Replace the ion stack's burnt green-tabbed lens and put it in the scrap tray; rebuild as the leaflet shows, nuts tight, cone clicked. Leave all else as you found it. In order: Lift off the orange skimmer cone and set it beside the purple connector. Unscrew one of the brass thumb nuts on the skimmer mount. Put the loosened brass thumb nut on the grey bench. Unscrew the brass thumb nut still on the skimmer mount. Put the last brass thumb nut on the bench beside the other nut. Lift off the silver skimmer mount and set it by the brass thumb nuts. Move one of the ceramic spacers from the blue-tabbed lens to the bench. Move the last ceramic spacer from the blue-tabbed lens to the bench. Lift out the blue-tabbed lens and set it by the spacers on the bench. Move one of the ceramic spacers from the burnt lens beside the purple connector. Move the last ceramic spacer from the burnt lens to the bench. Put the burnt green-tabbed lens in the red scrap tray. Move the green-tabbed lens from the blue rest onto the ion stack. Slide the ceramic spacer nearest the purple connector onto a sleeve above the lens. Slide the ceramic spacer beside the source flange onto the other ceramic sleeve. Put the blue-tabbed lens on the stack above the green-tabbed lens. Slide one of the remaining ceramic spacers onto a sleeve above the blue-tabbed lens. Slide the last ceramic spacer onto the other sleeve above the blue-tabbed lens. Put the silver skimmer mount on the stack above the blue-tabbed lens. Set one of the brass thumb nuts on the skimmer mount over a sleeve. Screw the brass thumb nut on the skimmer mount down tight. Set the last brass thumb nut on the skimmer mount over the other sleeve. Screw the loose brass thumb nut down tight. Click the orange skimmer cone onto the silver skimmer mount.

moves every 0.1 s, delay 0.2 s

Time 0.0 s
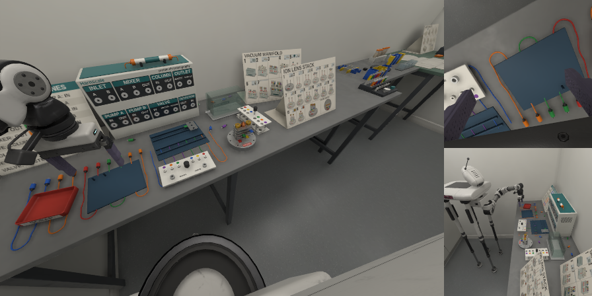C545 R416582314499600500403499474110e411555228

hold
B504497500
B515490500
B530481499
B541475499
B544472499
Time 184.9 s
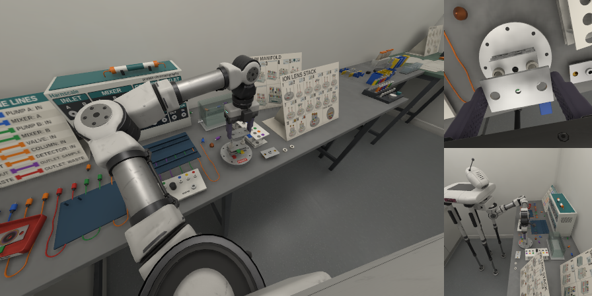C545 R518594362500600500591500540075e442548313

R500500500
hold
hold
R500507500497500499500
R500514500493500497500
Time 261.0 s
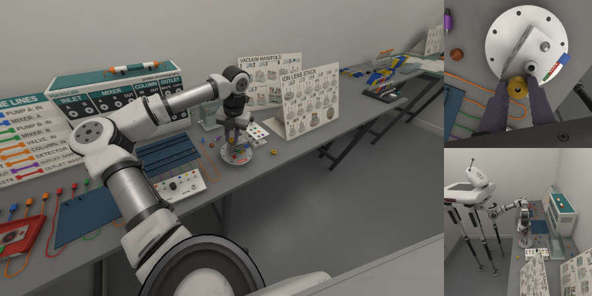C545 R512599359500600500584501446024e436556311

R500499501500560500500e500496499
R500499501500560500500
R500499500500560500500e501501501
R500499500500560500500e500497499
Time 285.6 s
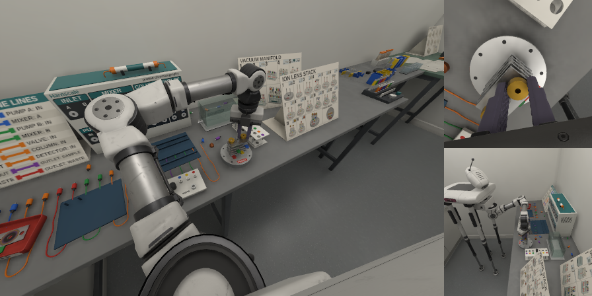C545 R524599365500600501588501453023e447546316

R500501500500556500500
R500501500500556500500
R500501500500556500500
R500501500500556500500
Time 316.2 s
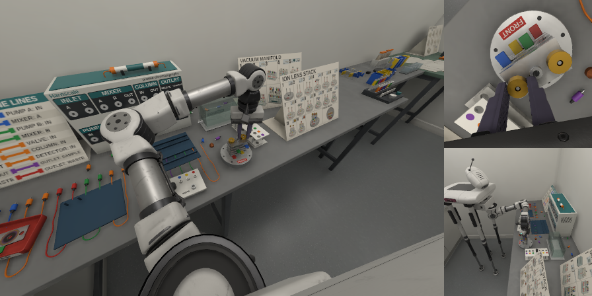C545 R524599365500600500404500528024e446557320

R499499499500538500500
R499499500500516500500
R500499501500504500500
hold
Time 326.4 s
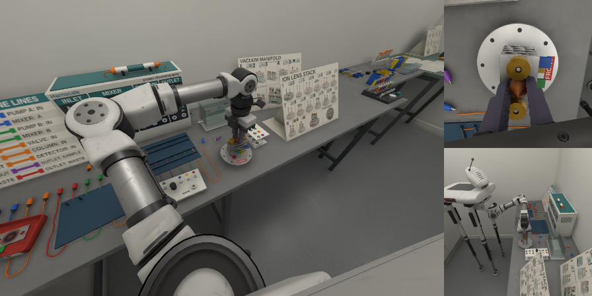C545 R518600362500600502564501423021e441545312

R500502500
R500500500
R500499500
hold
R500498500
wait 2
R500498500500500500511
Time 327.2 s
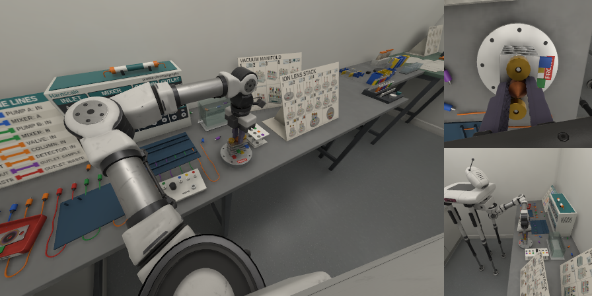C545 R518600362500600501564501423021e441544311

hold
hold
hold
hold
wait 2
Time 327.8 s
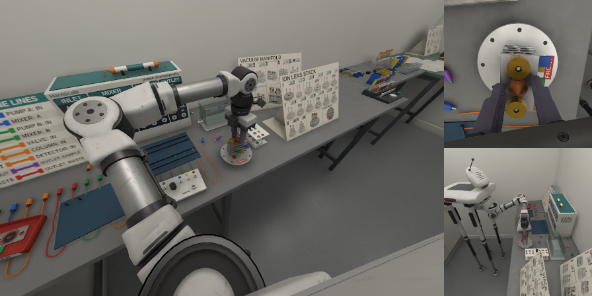C545 R518600362500600501564501423032e441544311

hold
R500498500
R500494500
R500489500
R500485500e500504502
R500481500e500509504
R500477500500500500540e501504503
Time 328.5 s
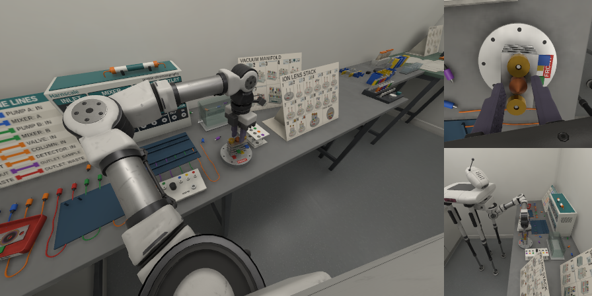C545 R518596362500600501564501423032e442544311

R499469499500500500540
R499462494500500500540
R498458483500500500540
R497459472500500500540
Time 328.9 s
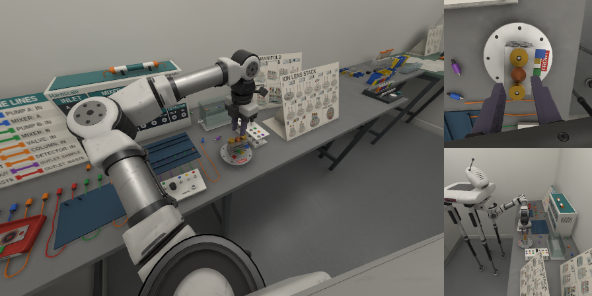C545 R518586361500600501564501423043e442542311

R497466465500500500540
R497476466499500500531
R497485475
R498492485
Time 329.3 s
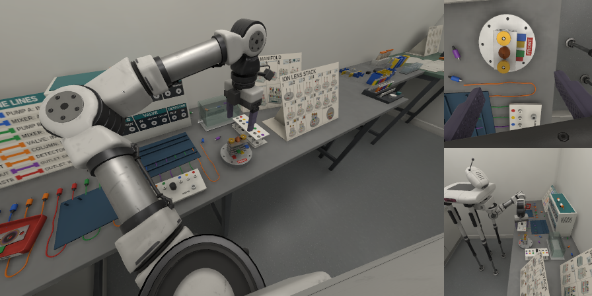C545 R517570349501600501564501423108e440535304

R499496493
hold
hold
hold
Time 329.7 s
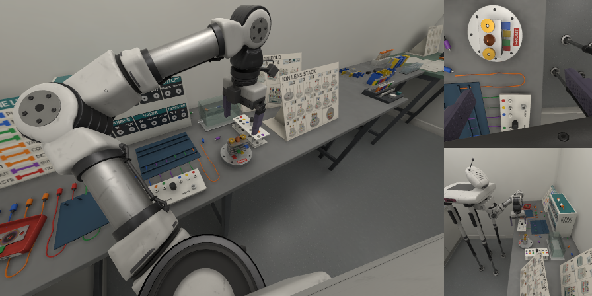C545 R516568344501600501564500423110e439534302

hold
hold
hold
hold
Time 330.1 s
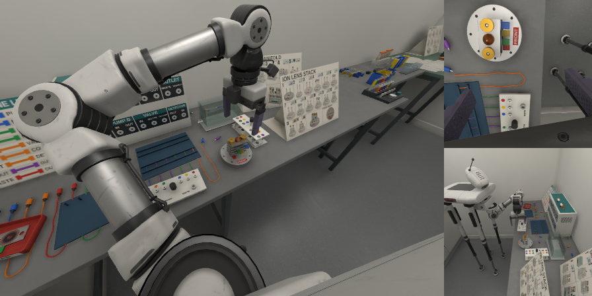C545 R516568344501600500564500423110e439534302

hold
hold
hold
hold
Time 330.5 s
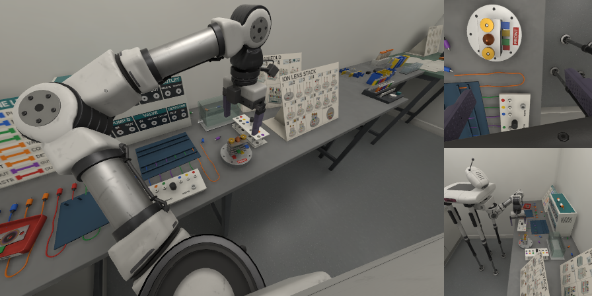C545 R516568345501600500564500423110e439534302

done
